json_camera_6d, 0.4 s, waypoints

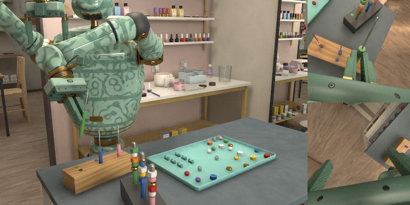R -355 -210 991, 1 97 23, 100 1 -9, 110. L -197 42 803, 48 83 -29, -61 7 -79, 9. Base. Camera 410, -1 -97 -23
{"right": {"position": [-0.355, -0.210, 0.991], "rotation": [0.093, -0.234, 0.968, 0.996, 0.013, -0.093], "gripper": 0.110}, "left": {"position": [-0.197, 0.042, 0.803], "rotation": [0.634, -0.555, -0.538, -0.607, 0.073, -0.791], "gripper": 0.009}, "base": [0.000, 0.000, 0.000]}

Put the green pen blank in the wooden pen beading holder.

{"right": {"position": [-0.355, -0.210, 0.991], "rotation": [0.093, -0.234, 0.968, 0.996, 0.012, -0.093], "gripper": 0.110}, "left": {"position": [-0.224, 0.099, 0.808], "rotation": [0.410, -0.664, -0.625, -0.729, 0.174, -0.662], "gripper": 0.000}, "base": [0.000, 0.000, 0.000]}
